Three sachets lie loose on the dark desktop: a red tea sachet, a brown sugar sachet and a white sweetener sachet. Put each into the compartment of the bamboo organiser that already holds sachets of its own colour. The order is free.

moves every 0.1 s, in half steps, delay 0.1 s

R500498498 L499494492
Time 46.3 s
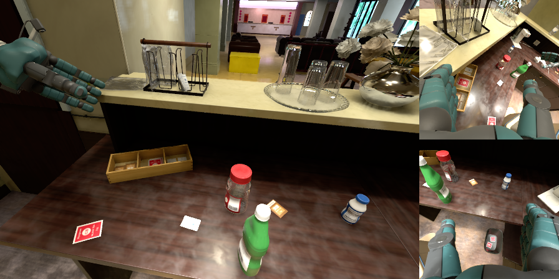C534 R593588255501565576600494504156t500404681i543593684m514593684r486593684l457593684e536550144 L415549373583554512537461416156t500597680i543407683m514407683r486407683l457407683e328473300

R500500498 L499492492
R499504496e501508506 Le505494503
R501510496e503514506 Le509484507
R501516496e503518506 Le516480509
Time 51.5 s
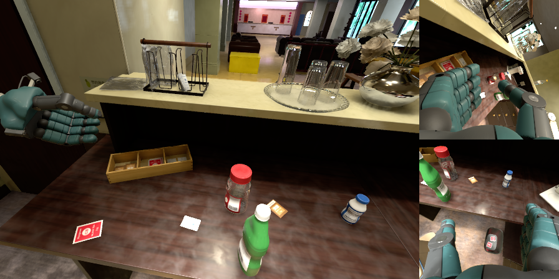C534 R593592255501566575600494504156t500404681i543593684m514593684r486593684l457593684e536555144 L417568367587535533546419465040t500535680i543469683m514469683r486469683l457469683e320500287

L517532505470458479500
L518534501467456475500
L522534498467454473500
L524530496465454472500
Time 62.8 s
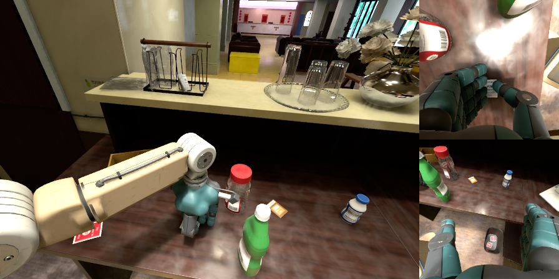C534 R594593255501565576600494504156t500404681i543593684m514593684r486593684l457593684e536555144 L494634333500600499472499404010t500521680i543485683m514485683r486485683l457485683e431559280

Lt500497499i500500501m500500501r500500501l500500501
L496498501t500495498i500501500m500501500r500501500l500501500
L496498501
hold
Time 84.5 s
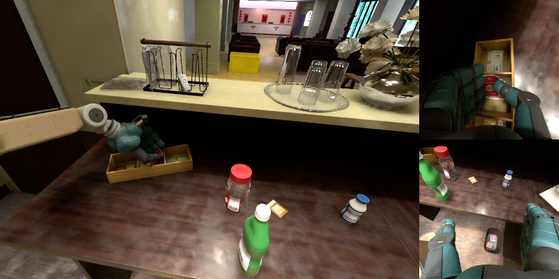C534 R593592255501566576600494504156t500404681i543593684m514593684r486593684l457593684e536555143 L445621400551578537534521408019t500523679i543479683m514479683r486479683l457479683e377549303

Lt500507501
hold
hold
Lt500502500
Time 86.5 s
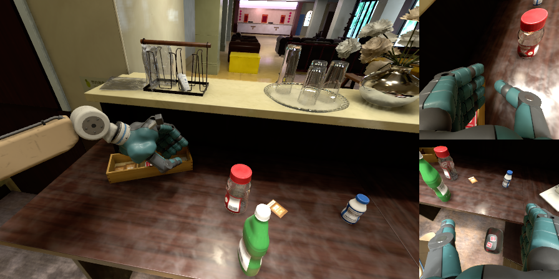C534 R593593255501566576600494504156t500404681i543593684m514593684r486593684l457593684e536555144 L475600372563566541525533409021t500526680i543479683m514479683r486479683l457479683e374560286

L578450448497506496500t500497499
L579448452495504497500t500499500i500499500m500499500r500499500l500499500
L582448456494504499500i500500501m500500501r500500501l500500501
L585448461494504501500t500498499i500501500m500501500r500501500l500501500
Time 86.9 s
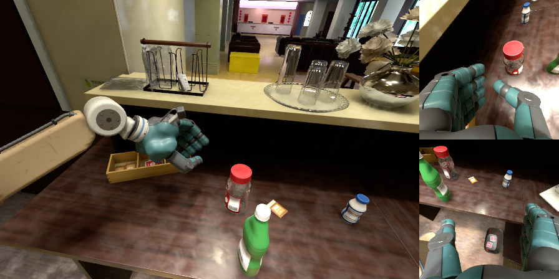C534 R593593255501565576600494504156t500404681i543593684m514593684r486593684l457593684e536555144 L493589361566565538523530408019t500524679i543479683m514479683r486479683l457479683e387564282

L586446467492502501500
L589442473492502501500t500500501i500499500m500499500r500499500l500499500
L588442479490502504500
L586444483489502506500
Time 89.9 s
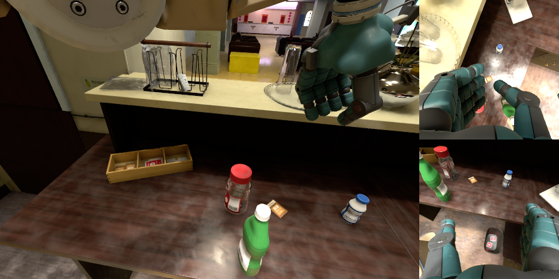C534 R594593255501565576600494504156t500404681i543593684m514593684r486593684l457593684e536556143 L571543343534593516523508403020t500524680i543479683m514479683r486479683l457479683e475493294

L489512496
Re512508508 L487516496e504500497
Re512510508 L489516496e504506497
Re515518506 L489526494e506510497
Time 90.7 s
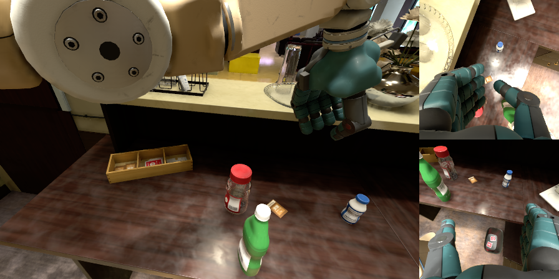C534 R594592255501566576600494504156t500404681i543593684m514593684r486593684l457593684e540562141 L571553343534593516523508403020t500524680i543479683m514479683r486479683l457479683e475504294

Re521522505 L489534496e506522497
R498494500e521522506 L491534495e506524497
Re523522504 L491538495e506526497
Re523522504 L491538495e506526499
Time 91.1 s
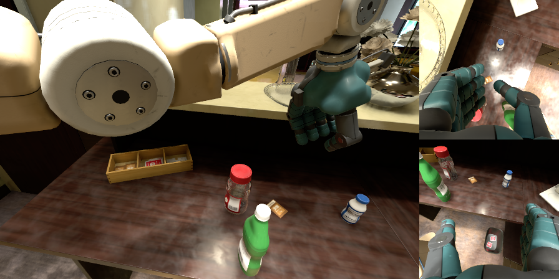C534 R594592255501566575600494504156t500404681i543593684m514593684r486593684l457593684e543567139 L570561343533593516523508403020t500524680i543479683m514479683r486479683l457479683e475513294

Re523524504 L491540495e506528499
R496494501e523524506 L491540495e506530499
Re523522506 L491542495e506532499
Re521522506 L491542497e506532499
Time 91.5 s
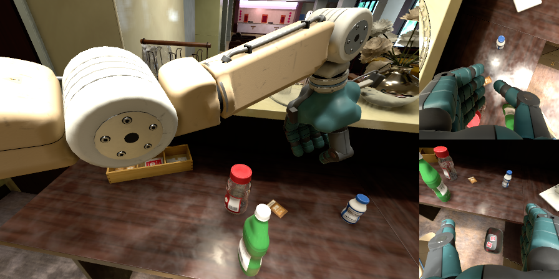C534 R594592255501566576600494504156t500404681i543593684m514593684r486593684l457593684e548571138 L571570343533593516523508403020t500524680i543479683m514479683r486479683l457479683e475524295

Re523522506 L491544495e506534499
Re523522506 L491546495e506536499
Re523520506 L491544497e506536499
Re521520506 L491544497e506534501
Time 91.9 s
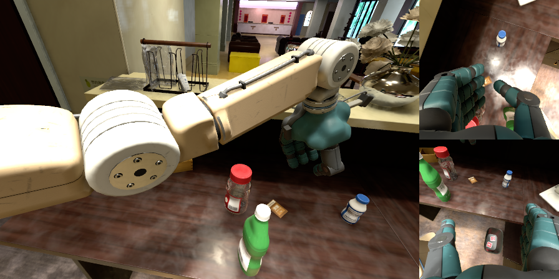C534 R594592255502566575600494504156t500404681i543593684m514593684r486593684l457593684e553575136 L570580343533593515523508403020t500524680i543479683m514479683r486479683l457479683e475535295

Re521520506 L491544497e506534501
Re521518506 L493542497e506534501
Re521520506 L493542497e506534501
Re522518508 L493542497e506536501
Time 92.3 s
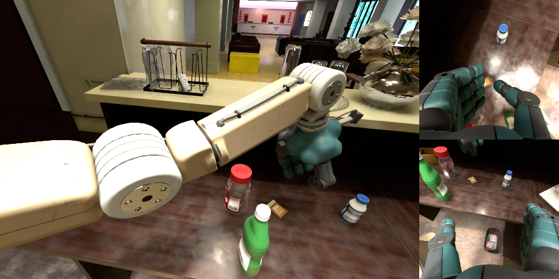C534 R594592255501566575600494504156t500404681i543593684m514593684r486593684l457593684e557577135 L570591343533593515523508403020t500524680i543479683m514479683r486479683l457479683e475547296

Re520518509 L493538497e506536501
Re520518509 L493538497e506534501
Re518518509 L493538497e509534503
Re518518509 L493536497e509534503
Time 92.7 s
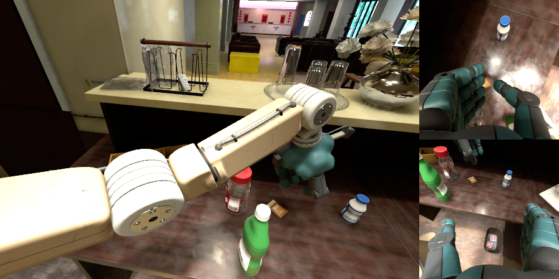C534 R594592255501566575600494504156t500404681i543593684m514593684r486593684l457593684e562579134 L570600343534593516523508403020t500524680i543479683m514479683r486479683l457479683e475558296

Re518518509 L494534499e509534503
Re518518509 L496530499e509532505
Re516518509 L493528497e509530503
Re512516510 L493524497e507524503
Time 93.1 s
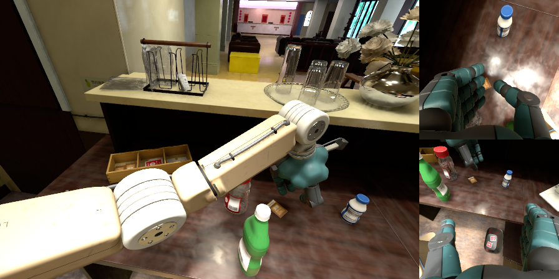C534 R594592255501566575600494504156t500404681i543593684m514593684r486593684l457593684e566580133 L570608343533593516523508403020t500524680i543479683m514479683r486479683l457479683e476569297

R496496499e510518510 L494524499e506518501
Re508518511 L496522499e506516501
Re508518511 L496518499e506512501
Re506518513 L496516499e506510501
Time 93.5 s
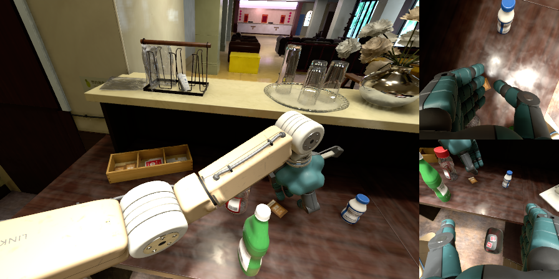C534 R593592255501566576600494504156t500404681i543593684m514593684r486593684l457593684e568580132 L570614343534593516523508403020t500524680i543479683m514479683r486479683l457479683e476577298

L496512499e504504501
R496498499 L495510497e506502499
L495506497e506498499
R498498498 Le506494499
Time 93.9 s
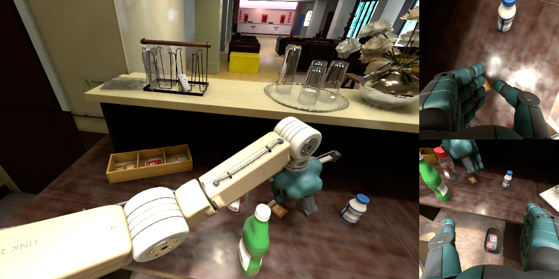C534 R593592255501566575600494504156t500404681i543593684m514593684r486593684l457593684e569580132 L570617343534593516523508403020t500524680i543479683m514479683r486479683l457479683e476581298

L496500499
hold
hold
L496498501
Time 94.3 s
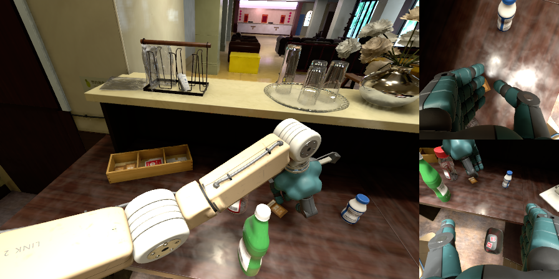C534 R594592255501566576600494504156t500404681i543593684m514593684r486593684l457593684e569580132 L570618343533593515523508403020t500524680i543479683m514479683r486479683l457479683e477582298

L499504508502500498500
L507512519503500493500
L513522530503500491500
L516526536502500489500
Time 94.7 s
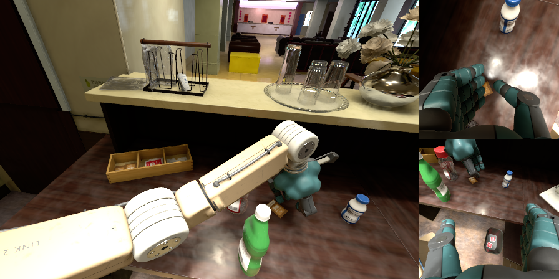C534 R594593255501566576600494504156t500404681i543593684m514593684r486593684l457593684e569581132 L572620346536592517524508403020t500524680i543479683m514479683r486479683l457479683e476582299

L516522534502500489500
L513520528503500491500
L508512521503500493500
L502508514501498494500
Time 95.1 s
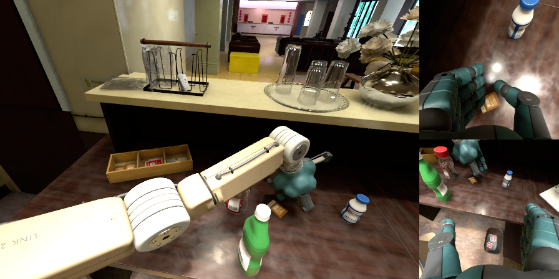C534 R594593255501566576600494504156t500404681i543593684m514593684r486593684l457593684e569581132 L577626353541590518524508403020t500524680i543479683m514479683r486479683l457479683e477577301

L499502504
L494498499
hold
hold
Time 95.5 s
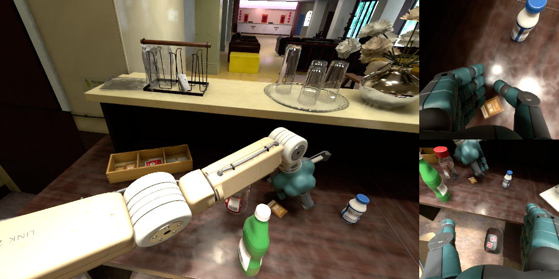C534 R594593255501566576600494504156t500404681i543593684m514593684r486593684l457593684e569580132 L578627355543589518525508403020t500524680i543479683m514479683r486479683l457479683e477574301

L491502493
L488512492502502500500
L488520492
L489520494
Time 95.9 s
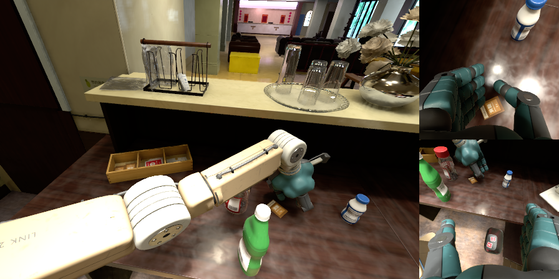C534 R594593255501566576600494504156t500404681i543593684m514593684r486593684l457593684e569581132 L577629355543589518524508403020t500524680i543479683m514479683r486479683l457479683e477576301

L491514495
hold
L491508495
L491506495
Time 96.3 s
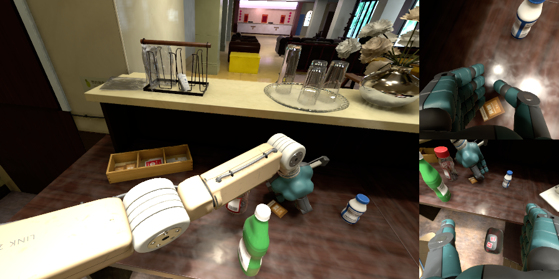C534 R593593255501565576600494504156t500404681i543593684m514593684r486593684l457593684e569581132 L577630355543588519524509403020t500524680i543479683m514479683r486479683l457479683e477577300

L489504496
hold
L488502490498500500500
L484502480495500505500
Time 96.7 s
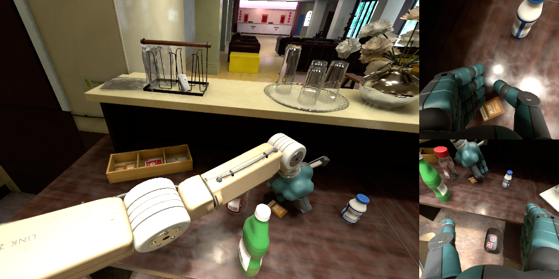C534 R594593255501566576600494504156t500404681i543593684m514593684r486593684l457593684e569581132 L577630355542589519524509403020t500524680i543479683m514479683r486479683l457479683e477577300

L480504469493500509500l500500501
L479504461494498511500
L478504457492498514500
L478502455493500515500
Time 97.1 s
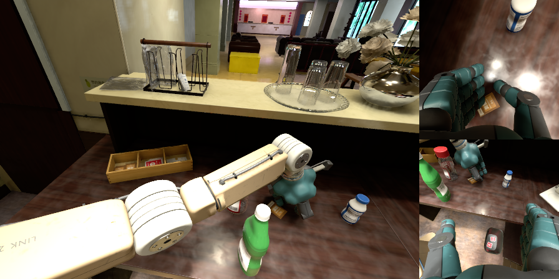C534 R594593255501566576600494504156t500404681i543593684m514593684r486593684l457593684e569581132 L575631349536592516524508403020t500524680i543478684m514478684r486478684l457478684e478577299

L476502457492500514500
L477500463493500509500
L481498475495500507500
hold
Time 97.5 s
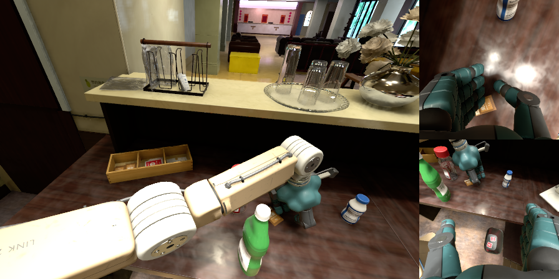C534 R594593255501566576600494504156t500404681i543593684m514593684r486593684l457593684e569581132 L573632342527595512523506403020t500524680i543478684m514478684r486478684l457478684e480575296

hold
L489496494
hold
Ll500501500
